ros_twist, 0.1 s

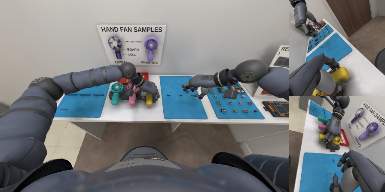R 397 -249 126, 1 0 -100, 62 79 1, 15, tips 17 25 106, 17 68 108, 7 43 74, -10 40 66, -21 39 59. L 423 -43 50, -2 0 -100, 9 100 0, 30, tips 24 -23 124, 27 -69 126, 9 -68 125, -10 -43 56, -22 -42 51. Base. Head -2 55. Camera 116 -1 523, 58 -2 -82, -4 -100 0

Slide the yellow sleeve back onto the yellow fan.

right_twist: {linear: {x: 0.000, y: 0.000, z: 0.000}, angular: {x: 0.00, y: 0.00, z: 0.00}}
right_gripper: {position: 0.020}
right_thumb: {thumb_x: -0.010, thumb_y: -0.049, thumb_z: -0.005}
right_index: {index_x: -0.009, index_y: 0.043, index_z: -0.007}
right_middle: {middle_x: 0.000, middle_y: 0.000, middle_z: 0.000}
right_ring: {ring_x: 0.000, ring_y: 0.000, ring_z: 0.000}
right_little: {little_x: 0.000, little_y: 0.000, little_z: 0.000}
left_twist: {linear: {x: -0.053, y: 0.009, z: 0.009}, angular: {x: 0.00, y: 0.00, z: 0.00}}
left_gripper: {position: 0.016}
left_thumb: {thumb_x: 0.012, thumb_y: 0.096, thumb_z: 0.084}
left_index: {index_x: 0.008, index_y: -0.059, index_z: 0.032}
left_middle: {middle_x: 0.012, middle_y: -0.049, middle_z: 0.023}
left_ring: {ring_x: 0.000, ring_y: 0.000, ring_z: 0.000}
left_little: {little_x: 0.000, little_y: 0.000, little_z: 0.000}
cmd_vel: {linear: {x: 0.000, y: 0.000}, angular: {z: 0.00}}
head: {pan: 0.00, tilt: 0.00}
